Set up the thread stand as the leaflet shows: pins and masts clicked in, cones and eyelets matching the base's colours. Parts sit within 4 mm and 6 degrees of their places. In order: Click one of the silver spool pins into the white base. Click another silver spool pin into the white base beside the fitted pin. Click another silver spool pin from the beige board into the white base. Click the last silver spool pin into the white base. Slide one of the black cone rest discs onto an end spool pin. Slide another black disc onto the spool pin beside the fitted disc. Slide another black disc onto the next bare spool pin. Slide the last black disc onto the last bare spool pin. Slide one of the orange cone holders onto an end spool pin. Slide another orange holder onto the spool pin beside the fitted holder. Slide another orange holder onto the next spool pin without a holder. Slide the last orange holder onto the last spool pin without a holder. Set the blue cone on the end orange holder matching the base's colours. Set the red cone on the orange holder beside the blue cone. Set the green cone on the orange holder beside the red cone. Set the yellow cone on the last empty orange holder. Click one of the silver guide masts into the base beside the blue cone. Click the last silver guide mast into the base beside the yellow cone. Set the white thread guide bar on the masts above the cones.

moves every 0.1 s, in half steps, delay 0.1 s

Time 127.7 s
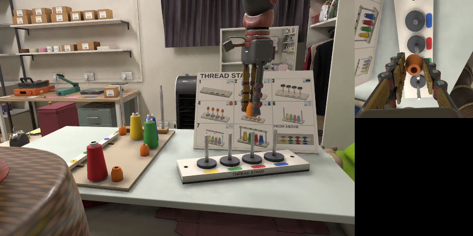C515 R556539425499600500513500401030e483417367

R575520502
R547534501
R520530499
R504520497
R496508499
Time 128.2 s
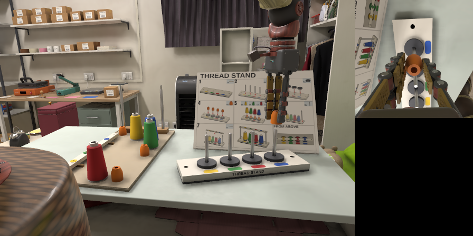C515 R571546426500600499513499401030e494429370

hold
hold
hold
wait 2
R493494497
hold
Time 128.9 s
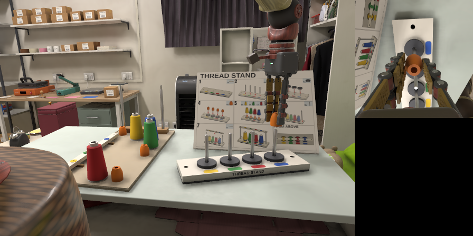C515 R571547426500600500513500401030e494430370

hold
hold
hold
R498504498
R497512496
R497518496
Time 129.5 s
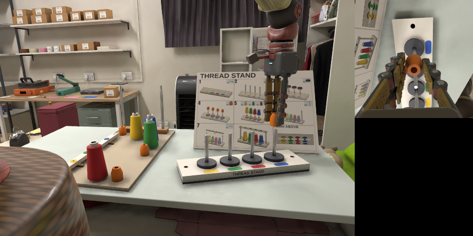C515 R570547426500600500513500401030e494430370

R499520496
R498530498
R498542498
R496554499
R498558498
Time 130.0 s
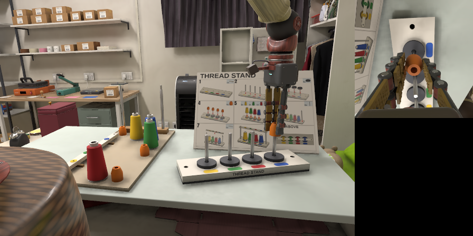C515 R570556425500600499513499401030e496434371

R497550496
R498536498
R498526498
R496522499
R498510498
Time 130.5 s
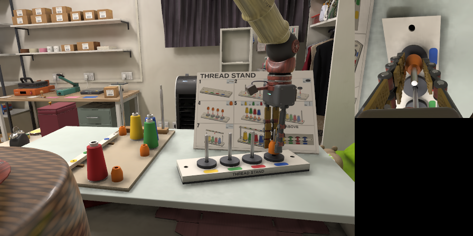C515 R570569425500600500513500401030e499442373

hold
hold
R497496496500500500516
hold
hold
hold
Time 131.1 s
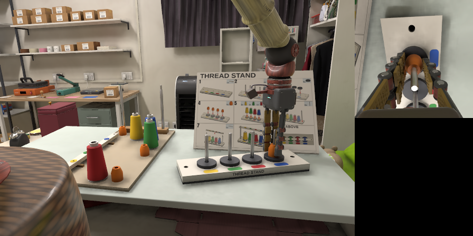C515 R571570425500600500513500401032e499443374

hold
hold
R498492500
R498476500
R498452498
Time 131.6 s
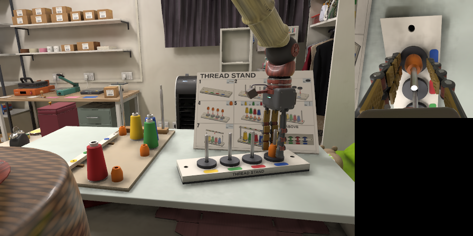C515 R570570425500600500513500401047e499442374

R496422499
R491402497
R473400494
R452410492
R423438488500504502500
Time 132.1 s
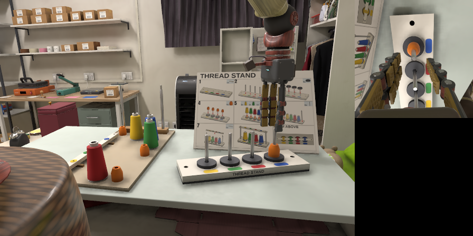C515 R567549425501600500513500401047e494430370

R402468485500506502500
R392494483498506500500
R392504483498508500500
R390512483500508502500
R390512483500508502500
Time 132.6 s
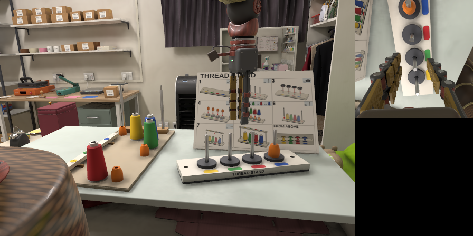C515 R541544421501600500507500400047e478414365

R388512482500508502500
R390510481500508502500
R390510481498508502500
R390510483498508502500
R390512485500508502500
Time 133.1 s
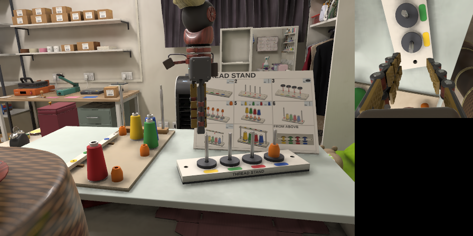C515 R511548417501600500500500400047e463405362

R390512483500508502500
R390510483500508500500
R390510483500508500500
R390512481500506502500
R392512481500506502500
